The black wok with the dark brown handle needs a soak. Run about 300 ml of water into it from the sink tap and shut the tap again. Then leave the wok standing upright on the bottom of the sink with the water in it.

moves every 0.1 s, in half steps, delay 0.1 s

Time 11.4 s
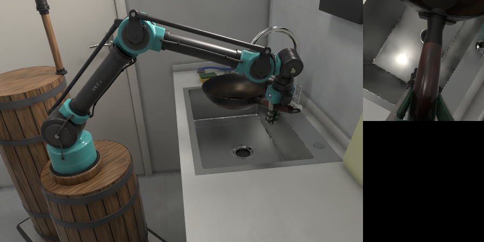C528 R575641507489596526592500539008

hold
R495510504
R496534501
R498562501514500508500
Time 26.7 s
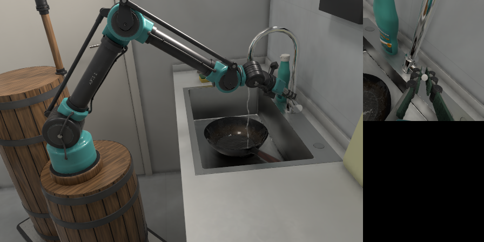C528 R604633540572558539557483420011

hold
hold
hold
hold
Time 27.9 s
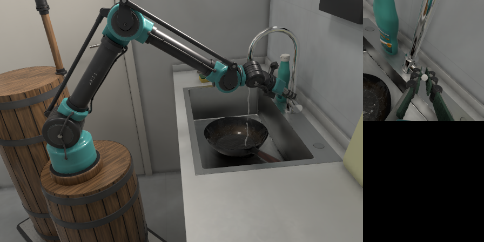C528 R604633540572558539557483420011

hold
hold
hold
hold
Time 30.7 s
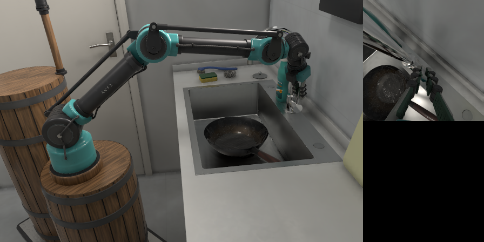C528 R612631541528590535558513419011

hold
hold
R503498501507500502529
R499494498508500499500
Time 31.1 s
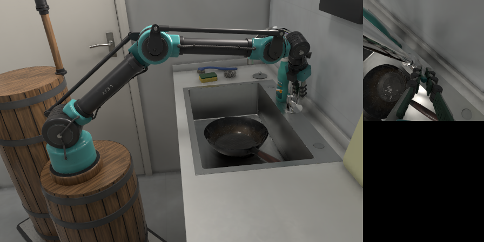C528 R612631541526590534558514419011

R490480491507500497500
R478462481507500495500
R457438461507500495500
R447434450504500494540
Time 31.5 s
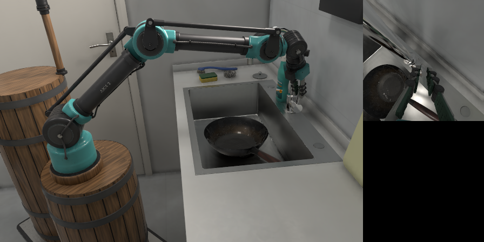C528 R609627538530588536558513420022

R438440444502500495540
R434446444501500497540
R432450438499500498540
R432452438499500498540
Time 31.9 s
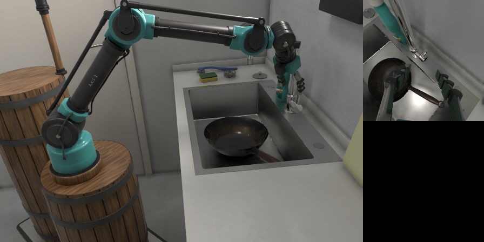C528 R596615526533587537558513420077

R432456440499500498532
R436464445
R450472457
R465480470
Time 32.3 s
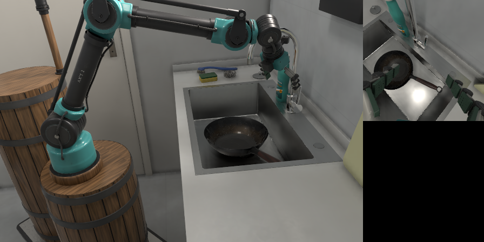C528 R583607514534587537558512420116

R484488485
R493494494
hold
hold
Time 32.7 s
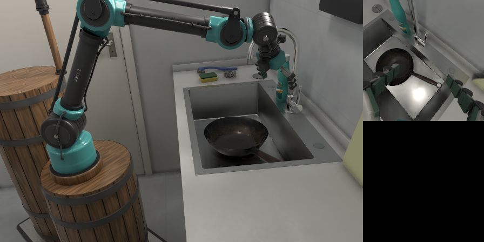C528 R580605511534587537558512420116

hold
hold
hold
hold
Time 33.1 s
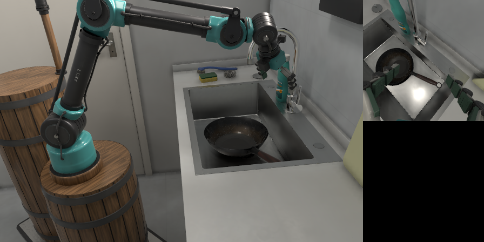C528 R580605511533587537558512420116

hold
hold
hold
hold
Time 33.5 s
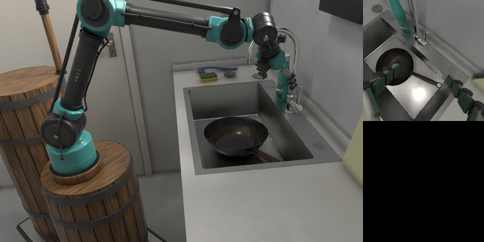C528 R580605511533587537558512420116

hold
hold
hold
hold
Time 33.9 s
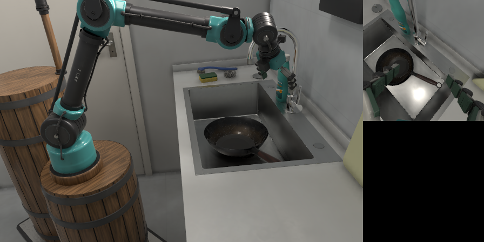C528 R580605511533587537558512420116

done
